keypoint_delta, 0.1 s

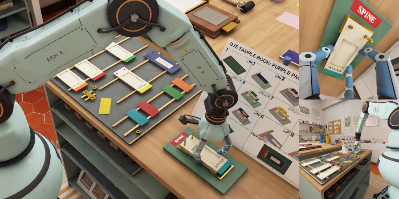R 210 849 655, 1 100 1, 68 -2 73, 64, tips 0 -51 146, 29 18 146, -30 18 146. Base. Camera 880, 2 70 72, 100 -3 0

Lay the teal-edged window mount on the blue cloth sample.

R500500500503500503497500497t500500499i506500500m494500500 B500500500
